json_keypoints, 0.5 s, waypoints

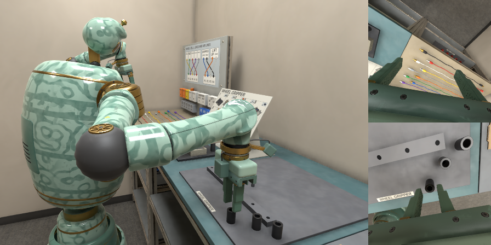R 206 -556 64, 0 0 -100, -34 -94 0, 31. L 378 299 273, 21 0 -98, -1 100 0, 110. Base. Camera -214 -864 388, 63 74 -24, 76 -65 0
{"right": {"points": [205.5, -556.4, 183.6, 214.4, -532.5, 63.6, 196.9, -580.4, 63.6]}, "left": {"points": [353.3, 299.0, 390.6, 377.9, 363.6, 273.0, 378.6, 233.6, 273.5]}, "base": [0.0, 0.0, 0.000]}

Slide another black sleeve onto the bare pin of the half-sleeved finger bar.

{"right": {"points": [204.9, -556.5, 154.0, 213.9, -532.8, 34.0, 196.4, -580.6, 34.0]}, "left": {"points": [353.5, 298.9, 390.6, 378.0, 363.5, 272.9, 378.7, 233.5, 273.5]}, "base": [0.0, 0.1, 0.000]}
